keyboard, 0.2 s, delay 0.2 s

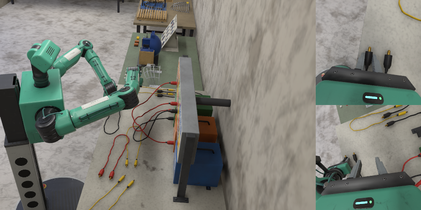R -82 1103 1747, 4 87 50, 98 5 -17, 43. L -240 1271 1812, 2 86 51, 100 0 -3, 22. Base. Camera 1287, 4 58 82, 100 -7 0

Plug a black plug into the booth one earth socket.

R> a1 f2 w2 q1 L> r12 x22
